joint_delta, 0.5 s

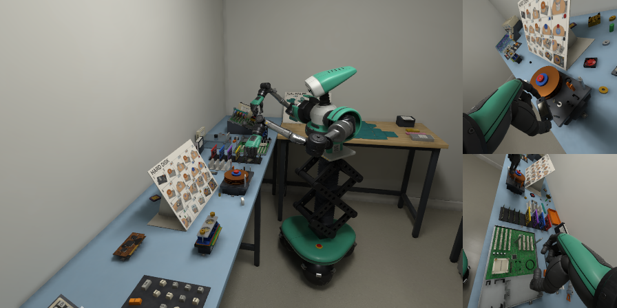R joints 147 114 -101 124 104 -93 -12, 329 -403 229, -1 1 -100, 87 49 0, 20, tips 16 22 107, 17 72 108, 6 44 74, -10 40 66, -21 40 59. L joints 87 30 -70 92 42 -107 88, 594 146 133, 0 0 -100, -76 -65 0, 36, tips 15 -12 125, 15 -81 126, 6 -45 65, -11 -42 57, -22 -42 52. Torso joints 233. Base. Camera 1115 1561 762, -26 -89 -37, -96 29 -2

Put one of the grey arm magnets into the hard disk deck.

R500500500500501500500499t500500500m500499500r500500499l501500500 L513449460407503441648485t500493499i501507499m500500500r500500500l501501500 B500500500
